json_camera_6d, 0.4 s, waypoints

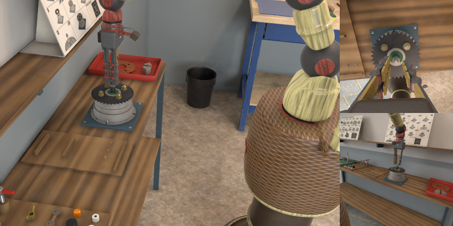R -199 -129 1356, -6 84 54, 21 -52 83, 30. Base. Camera 800, 6 -84 -54
{"arm": {"position": [-0.199, -0.129, 1.356], "rotation": [-0.977, -0.159, 0.142, 0.206, -0.523, 0.827], "gripper": 0.030}, "base": [0.000, 0.000, 0.000]}

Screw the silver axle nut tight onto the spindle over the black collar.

{"arm": {"position": [-0.155, -0.170, 1.324], "rotation": [-0.978, -0.154, 0.141, 0.201, -0.520, 0.830], "gripper": 0.079}, "base": [0.000, 0.000, 0.000]}
